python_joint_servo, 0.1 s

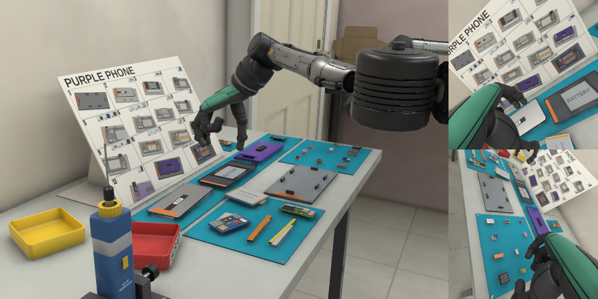R joints 53 81 -45 107 101 -59 -27, 482 -321 950, 0 0 -100, 70 72 0, 23, tips 16 20 106, 16 73 108, 6 44 74, -10 40 66, -22 39 59. L joints 97 34 -88 77 61 -68 53, 668 145 975, -1 0 -100, -100 -7 1, 65, tips 15 -7 124, 24 -86 126, 6 -87 125, -10 -40 66, -22 -39 60. Torso joints 242. Base. Camera 216 945 1263, 46 -83 -31, -87 -49 1
right.servo_j([0.930, 1.422, -0.784, 1.866, 1.760, -1.035, -0.473])
right.gripper.move(0.023)
right.move_thumb(0.016, 0.020, 0.106)
right.move_index(0.016, 0.073, 0.108)
right.move_middle(0.006, 0.044, 0.074)
right.move_ring(-0.010, 0.040, 0.066)
right.move_little(-0.022, 0.039, 0.059)
left.servo_j([1.698, 0.586, -1.539, 1.346, 1.072, -1.180, 0.920])
left.gripper.move(0.065)
left.move_thumb(0.015, -0.007, 0.124)
left.move_index(0.024, -0.086, 0.126)
left.move_middle(0.006, -0.087, 0.125)
left.move_ring(-0.010, -0.040, 0.066)
left.move_little(-0.022, -0.039, 0.060)
torso.move(0.242)
base.move(0.000, 0.000, 0.000)

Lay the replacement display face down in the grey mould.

right.servo_j([0.928, 1.421, -0.785, 1.864, 1.759, -1.034, -0.474])
right.gripper.move(0.024)
right.move_index(0.016, 0.074, 0.108)
right.move_little(-0.021, 0.039, 0.059)
left.servo_j([1.636, 0.573, -1.543, 1.194, 1.071, -1.066, 0.826])
left.move_index(0.024, -0.087, 0.126)
left.move_ring(-0.010, -0.040, 0.067)
left.move_little(-0.021, -0.039, 0.060)
torso.move(0.243)
